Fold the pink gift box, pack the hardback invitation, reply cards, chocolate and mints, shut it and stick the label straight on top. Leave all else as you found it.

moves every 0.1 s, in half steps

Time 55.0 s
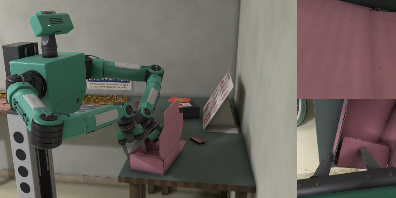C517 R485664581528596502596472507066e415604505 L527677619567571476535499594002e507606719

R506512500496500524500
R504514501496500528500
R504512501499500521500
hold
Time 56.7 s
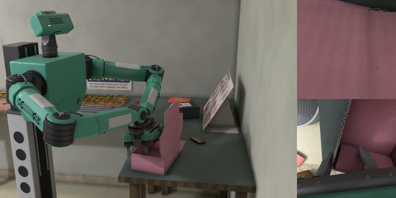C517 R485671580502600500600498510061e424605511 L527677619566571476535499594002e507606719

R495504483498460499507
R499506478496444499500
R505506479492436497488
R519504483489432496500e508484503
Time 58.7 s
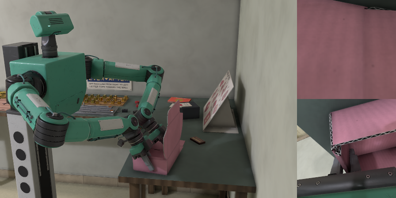C517 R503673570551586491534490593015e417604507 L528677619567571477533499594003e507607718

R507482498494502481500
R507484498483502488500 L495534502
R506488500479500493500
R506494500486500497500
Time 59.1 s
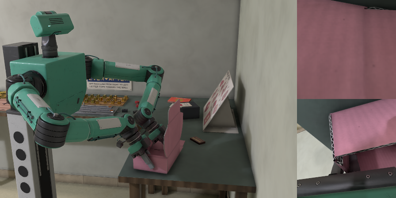C517 R503671570556581482534498594012e419604508 L528677619567571476533501594003e507607719

R506496500495500496500
R506496500499500496496
R506496500501500498496
hold
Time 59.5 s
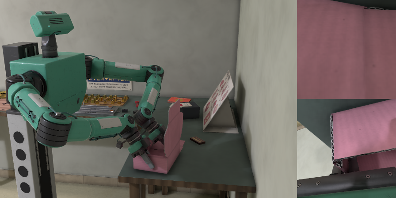C517 R503671569556580479534501594010e420604508 L528677619567571477533500594003e507607719

hold
R504496501
R504496501503502497497
R504496501503502497497
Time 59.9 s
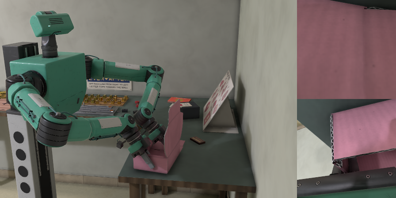C517 R503671569556580479534501594010e420604508 L528677619567571477533500594003e507607719

R504496501503500497497
R504494501503500497497
hold
R506494502503502497497 L495532502504506506523
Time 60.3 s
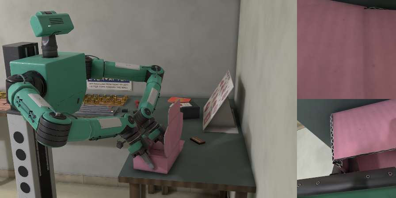C517 R503671569556580479534501594010e420604508 L528677619567571477533500594003e507607719

L495522502
R504498501503500497508 L493510502506504508500
R503508499501500496500 L489492507508504520500
R501518498499500496500 L481474506508504531500
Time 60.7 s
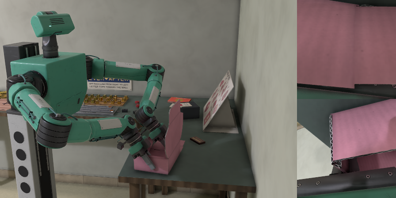C517 R504673569557580479534500594010e419604508 L527676620560577479535499594026e507605719

R499526497 L478454509510502533500
R497530497 L472448513511500536500
R499542497 L460450524508500537500
R501548496 L446452532504502537474
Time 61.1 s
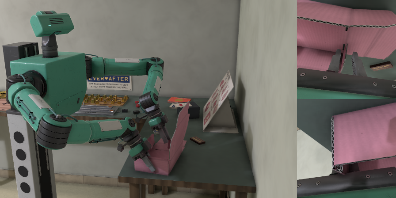C517 R504675569556580480534500594010e419606508 L520665624539591484535502594026e507596722

R501548496 L434456543502502537500
R504546495 L430466549503502535500
L423478556501502532500
R504540495 L417492560502502530500
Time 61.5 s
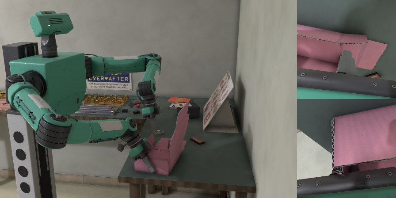C517 R504675569555581480534500594010e420606509 L504659635516597484535510593000e505592734

R502524494 L422508559502502530500
R499508496 L435520553503502529500
R499504496 L462548535504502525500
L487568519504502518500e496528505
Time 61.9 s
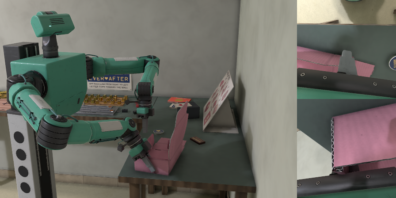C517 R504675569556580480534500594010e419606508 L494666644497599486534514593000e501596744

L500552506503502510500e500522494
L499520502e501508498
hold
hold
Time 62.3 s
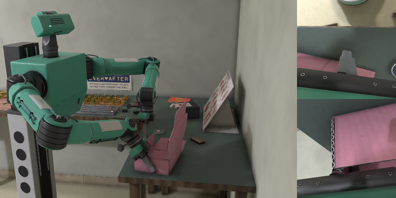C517 R504675569556580480534500594010e419606508 L494671645495599487534514593000e501599744

hold
hold
hold
L499500497
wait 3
R499514497
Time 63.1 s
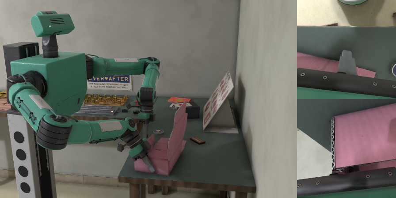C517 R504675569556580480534500594010e419606508 L494671644495599487534514593000e501599743

R499522497497498497500
R499532497
R501544496
R501546496
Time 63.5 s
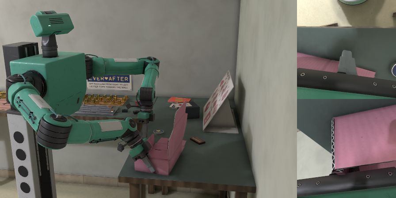C517 R504675569555581480534500594010e420606509 L494670645495599487534514593000e501598743

R502546494496500492500
hold
R505542493
R502524494
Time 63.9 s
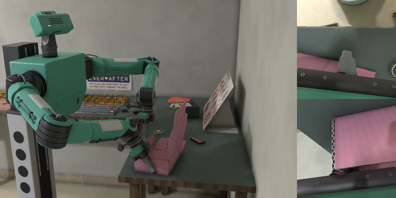C517 R504676569554582480534500594010e420606509 L494671645495599487534514593000e501599743

R499506496
R499502496
Re498502499
hold
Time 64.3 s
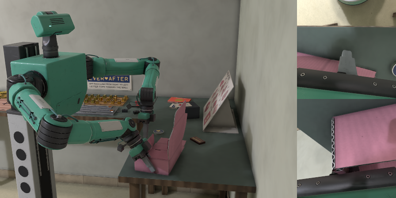C517 R504675569556580480533500594010e419605508 L494671644495599487534514593000e501599743

R496508499
L503502499
R499516497499500497500 L529512495495498502500
R501520498500500500500 L557520488490496503500
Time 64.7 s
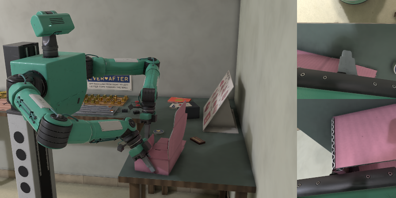C517 R504675569556580480533500594010e419605508 L498672644494599485533517593000e501599743

R501522498 L577520474
L581514456
L569504435
L548498424
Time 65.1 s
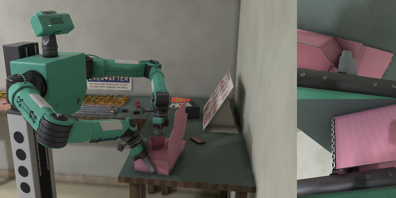C517 R504675569555581480534500594010e420605509 L512674634493598483533519593000e503602736

L518498417
L491504423e516504425
L469504436e510504440
L456502451e506502458
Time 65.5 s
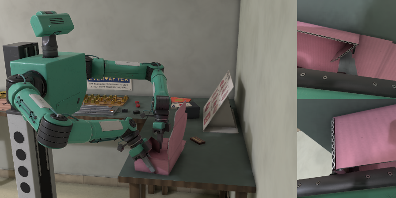C517 R504675569555581480534500594010e420605509 L510675619494598483533518593000e507603721

L450500474e503502480
L452500492e501502492
L470498502e500500500
L490494503
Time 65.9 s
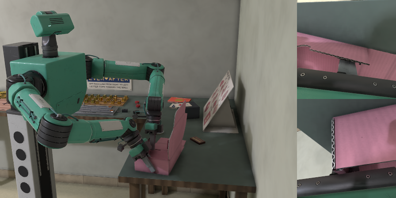C517 R504675569555581481533500594010e420605509 L502675617494598483532518593000e507603718

L525472507
L552448514
L567428528509498493500
L565428544518498485500
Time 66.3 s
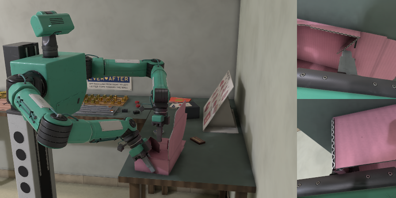C517 R504675569555581481533500594010e420605509 L512664621497599486533514594000e507598721

L561448562519500488500
L555478579515500495500
L550500594513500500500
L545512601510500501500e484494564
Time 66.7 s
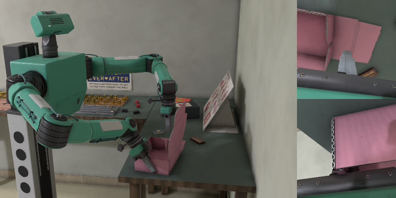C517 R504675569555581481533500594010e420605509 L524659638501600497533503594000e506592729

L542528597508500501500
L540540590506500500500
L536556585
L532560577
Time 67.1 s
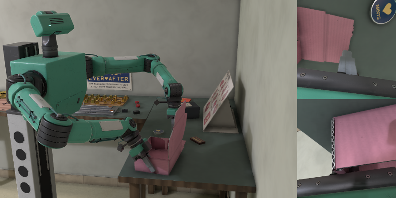C517 R504675569555581481533500594010e420605509 L532669657500600500533500594000e502594742

L519542549
L507516517
hold
L499498497
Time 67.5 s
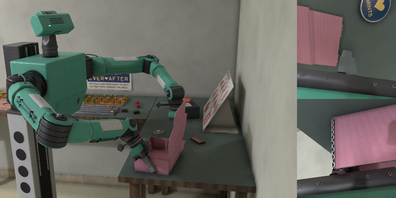C517 R504675569555581481533500594010e420605509 L534672661500600500533500594000e500596746

L498502499
L495522496
L490540492500498500500
L492542493
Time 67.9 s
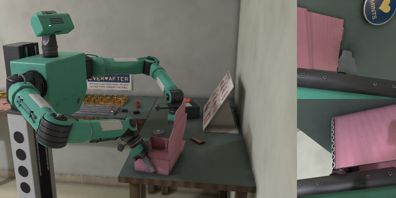C517 R504675569555581481533500594010e420605509 L532678661500600500532500595000e501598745

L496528492
L496514488
L493508483
L493506483
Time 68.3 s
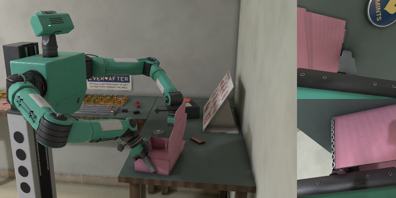C517 R504675569555581481533500594010e420605509 L532679660501600501532499595000e501599744

L495502485
L496498488
L497492490
L497484490
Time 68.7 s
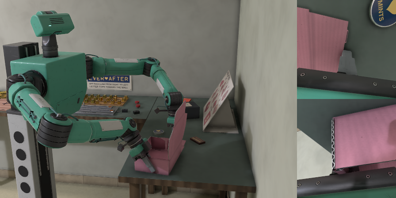C517 R504675569555581481533500594010e420605509 L532679659500600501532499595000e501599743

L496478488e501488496
L495476485493500502500e501488503
L493476483485502505500
L491480482476502508500
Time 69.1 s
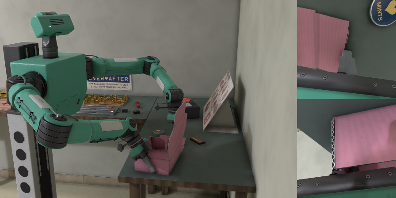C517 R504675569555581480533500594010e420605508 L531675658498600495532505595000e501597744

L492478480469500510500
R503518499 L490482480464500511500
L490484475462502512500
L487496466459502513500
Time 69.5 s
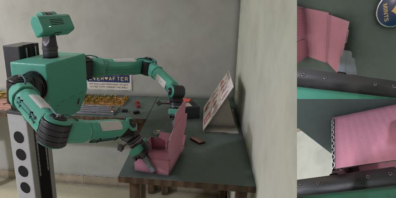C517 R504675569555581480533500594010e419605508 L531671655491596472531530590000e497600752

L484512456459500515500
L484524456461500516500
L489518464464500511500
L490498473476500507500
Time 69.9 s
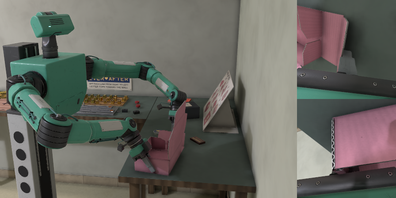C517 R504675569555581481533500594010e419605508 L528674648483585450527553581000e494608756

L489486477488500504500
L491490482
hold
L493496489
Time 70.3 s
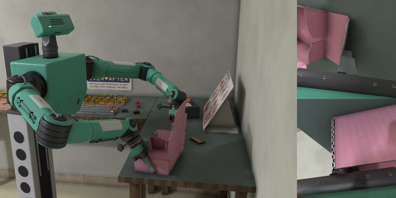C517 R504675569555581481533500594010e419605508 L528672647482583446526557578000e494609756

hold
hold
L489482477503502499500e513482481
L484464462510502497512e522470467
